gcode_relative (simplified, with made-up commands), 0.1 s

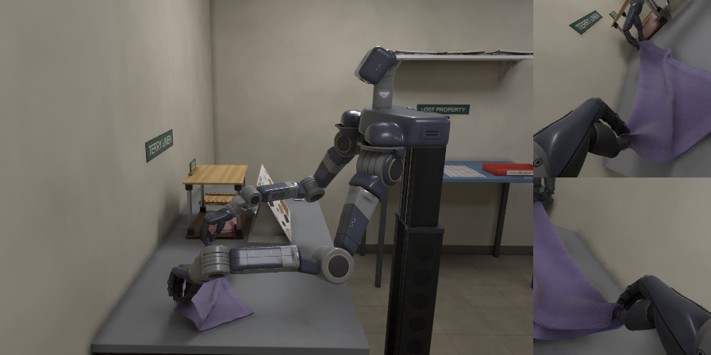R 621 -115 906, 34 9 -94, 85 41 35, 0, tips 16 42 125, 21 59 125, 4 55 127, -12 50 122, -28 51 109. L 622 281 905, 34 -9 -94, -45 86 -25, 2, tips 13 -35 125, 20 -51 126, 4 -55 125, -13 -47 122, -28 -49 109. Base. Camera 376 1294 1508, 2 -97 -24, -100 -2 0

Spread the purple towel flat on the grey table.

T1 G91 G1 X9.2 Y0.0 Z-13.8 A-0.2 B1.5 C0.0 S0.0
T2 G91 G1 X9.4 Y0.2 Z-12.7 A0.3 B1.6 C-0.1 S0.0
